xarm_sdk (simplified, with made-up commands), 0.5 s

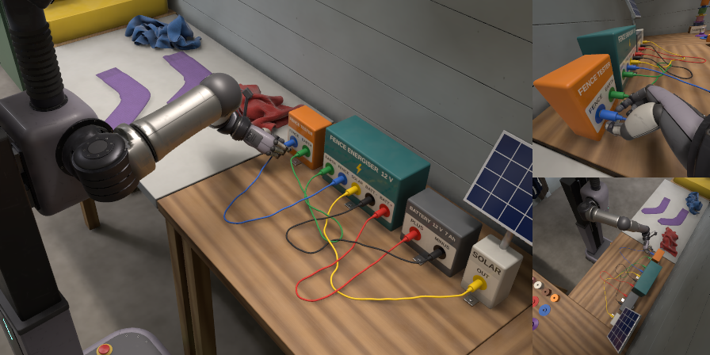R 606 -53 52, 81 -8 -58, -14 -99 -5, 14, tips 14 21 104, 12 57 105, 6 37 62, -8 34 57. Base. Camera -263 -984 974, 51 59 -63, 76 -65 0
arm.set_servo_cartesian([606.0, -53.0, 51.9, -174.9, -54.3, -12.3])
arm.set_gripper_position(144)
arm.move_thumb(13.8, 20.5, 104.3)
arm.move_index(12.3, 56.9, 104.9)
arm.move_middle(5.5, 36.5, 61.9)
arm.move_ring(-8.4, 33.5, 57.4)
base.move(0.0, 0.0, 0.0)

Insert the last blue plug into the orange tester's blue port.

arm.set_servo_cartesian([592.8, -52.2, 50.1, -179.8, -57.9, -4.3])
arm.set_gripper_position(119)
arm.move_thumb(12.8, 22.5, 104.3)
arm.move_index(12.4, 55.8, 104.8)
arm.move_middle(5.5, 36.5, 62.0)
arm.move_ring(-8.4, 33.6, 55.6)
base.move(0.0, 0.1, 0.0)
